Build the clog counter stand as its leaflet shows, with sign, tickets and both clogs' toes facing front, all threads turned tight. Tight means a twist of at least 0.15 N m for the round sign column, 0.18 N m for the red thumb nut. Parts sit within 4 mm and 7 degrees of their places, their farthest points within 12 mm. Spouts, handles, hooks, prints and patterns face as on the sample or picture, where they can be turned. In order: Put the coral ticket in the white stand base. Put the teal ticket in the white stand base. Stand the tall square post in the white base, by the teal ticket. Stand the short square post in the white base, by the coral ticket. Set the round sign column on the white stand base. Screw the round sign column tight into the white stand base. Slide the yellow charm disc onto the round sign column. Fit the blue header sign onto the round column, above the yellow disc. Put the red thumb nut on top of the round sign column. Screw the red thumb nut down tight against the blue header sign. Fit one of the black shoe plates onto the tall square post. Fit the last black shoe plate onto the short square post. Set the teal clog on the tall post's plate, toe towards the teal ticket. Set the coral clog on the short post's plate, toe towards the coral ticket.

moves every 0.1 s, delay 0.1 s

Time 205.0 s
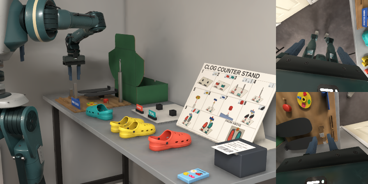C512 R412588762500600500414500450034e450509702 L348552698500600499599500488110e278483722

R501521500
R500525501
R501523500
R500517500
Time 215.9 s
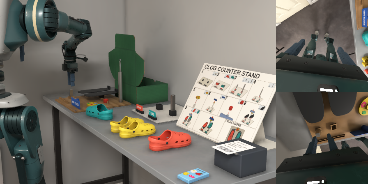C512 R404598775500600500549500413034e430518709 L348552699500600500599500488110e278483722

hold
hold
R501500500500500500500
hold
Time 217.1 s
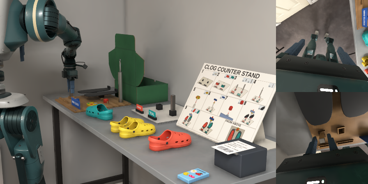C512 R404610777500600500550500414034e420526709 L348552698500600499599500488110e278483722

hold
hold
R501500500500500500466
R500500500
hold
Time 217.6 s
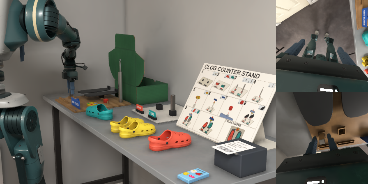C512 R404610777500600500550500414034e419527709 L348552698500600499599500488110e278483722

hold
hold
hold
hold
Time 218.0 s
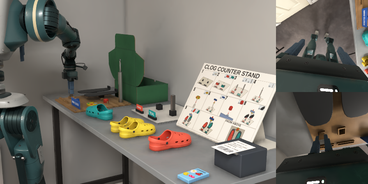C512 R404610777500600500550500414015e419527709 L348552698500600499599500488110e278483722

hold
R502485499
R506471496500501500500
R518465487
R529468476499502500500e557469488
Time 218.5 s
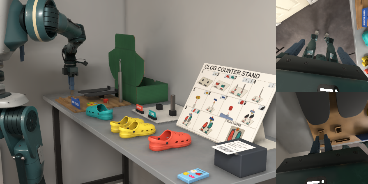C512 R405603776500600501550501413015e425523709 L348552698500600499599500488110e278483722

R539470469
R546473463499503500500
R552476459499503501500
R554480457499503501500
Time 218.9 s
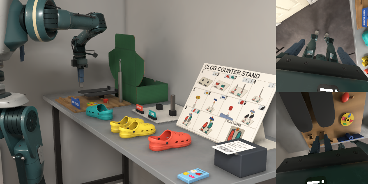C512 R423590762500600501547500412015e451510701 L348552698500600499599500488110e278483722

R555483457499503500500
R555484457499503500500
R555484457499503500500
R555484457500503500500e530490447
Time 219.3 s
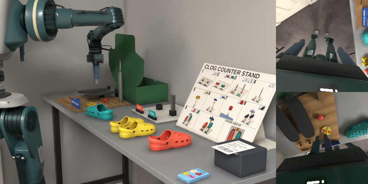C512 R447582744500600500543500410015e473504682 L348552698500600499599500488110e278483722

R554484458500503500500
R554483458499503500500
R554484458499503499500
R553484459500503499500
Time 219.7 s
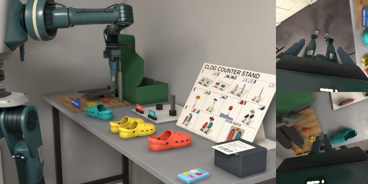C512 R470575727500600500539500408015e485501658 L348552698500600499599500488110e278483722

R547486464500503500500
R537488472
R523493482
R510497493
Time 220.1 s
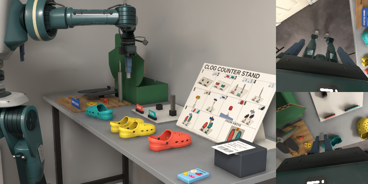C512 R489570713499600500536501407015e488502639 L348552698500600499599500488110e278483722

hold
hold
hold
R500500500500501500500 B499499501
B497494502
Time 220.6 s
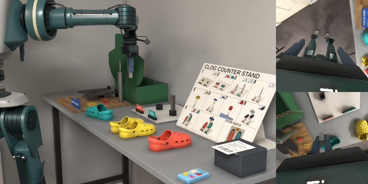C512 R490569712500600500536500407015e488502638 L348552698500600499599500488110e278483722

B495488505
B492482508
B489476511
B487471513
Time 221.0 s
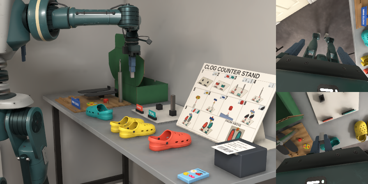C512 R493569711500600500537500407015e492502637 L351552696500600499599500489110e281483719

B486468514
B485466515
B484465516
B484465516
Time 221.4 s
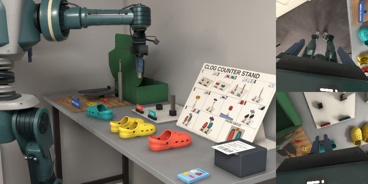C512 R502569709500600500540500408015e504502635 L361552688500600499600500494110e290483708

B485466515
B486468514
B487472513
B489476511
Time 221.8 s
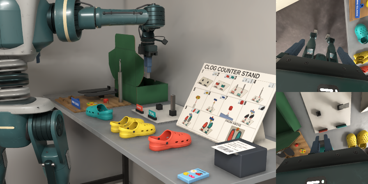C512 R512569708500600500545500410015e518502634 L372552680500600499600500498110e300483697

B491481509
B494487506
B497494503
hold
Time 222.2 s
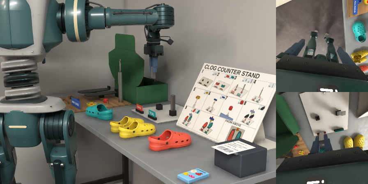C512 R518569707500600500547500412015e526502634 L379552676500600500600500501110e307483690

hold
hold
hold
R501502500
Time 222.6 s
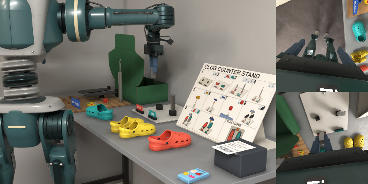C512 R518569707500600500547500412015e526502634 L379552676500600499600500501110e307483690

R502509503
R505519506
R508532510
R511542513
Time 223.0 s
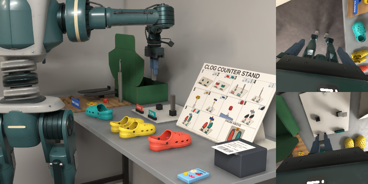C512 R519573708500600500547500412015e526503635 L379552676500600499600500501110e307483690

R511547515
R511545514
R509536511
R507526508
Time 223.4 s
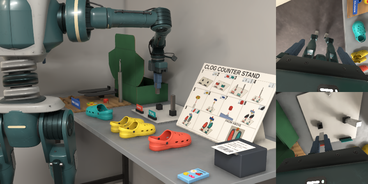C512 R524592714500600500547500412015e523506646 L379552676500600499600500501110e307483690

R503513505
hold
R500499500
hold
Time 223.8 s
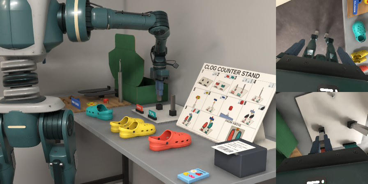C512 R526599717500600500547500412015e521509651 L379552676500600499600500501110e307483690

R500500500
R500504500
R501508500500501500500
R501510500
R500510501
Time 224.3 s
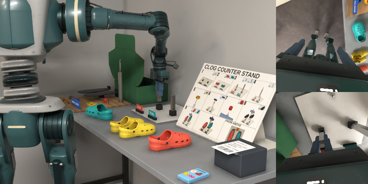C512 R526601716500600500547500412015e521509651 L379552676500600499600500501110e307483690

R500510501
R500510500
R500506500
hold
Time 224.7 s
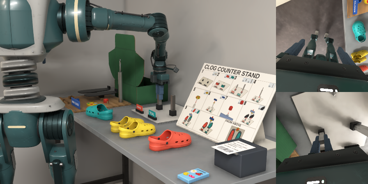C512 R526605717500600500547500411015e520511653 L379552676500600499600500501110e307483690

hold
hold
R500507500
R500514500e496503509
R500518499
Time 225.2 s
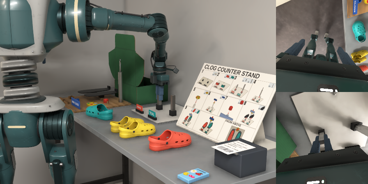C512 R526606717500600500547500411015e519512653 L379552676500600500600500501110e307483690

R501519499
R501514499
hold
R501507499
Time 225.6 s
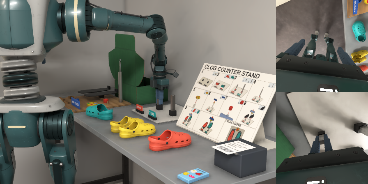C512 R526611717500600500546500411015e518513656 L379552675500600500600500501110e307483690

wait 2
R501504499
R501501499499500500516
hold
R500500499
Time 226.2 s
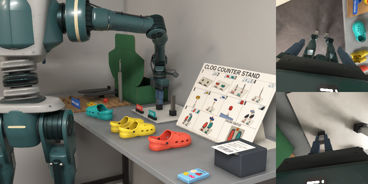C512 R526611717500600499546500411015e518513656 L379553676500600499600500501110e307483690

hold
hold
hold
hold
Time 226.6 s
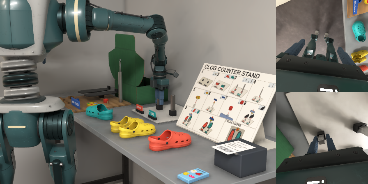C512 R526611716500600499546499411031e518513656 L379552676500600499600500501110e307483690

hold
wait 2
R500485501
R499468500
R494451497501500500500
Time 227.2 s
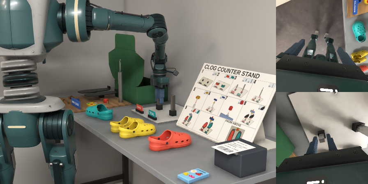C512 R526607717500600499546500411031e518512655 L379552676500600499600500501110e307483690

R488441494501499500515
R482436491
R475437488
R463446483
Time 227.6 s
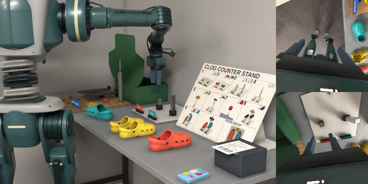C512 R520581714500600501547501412046e524504644 L379552676500600499600500501110e307483690

R452457479
R445465479499499500500
R443468485
R450469508499499500500e494489525
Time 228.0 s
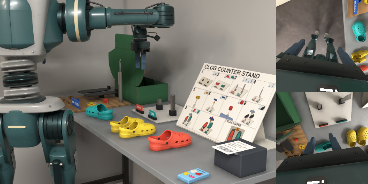C512 R500563706501600501548501412046e526502635 L379552676500600499600500501110e307483690

R461468533499499501500e488482545
R472469552499499501500
R480472560
R481476563500498500500
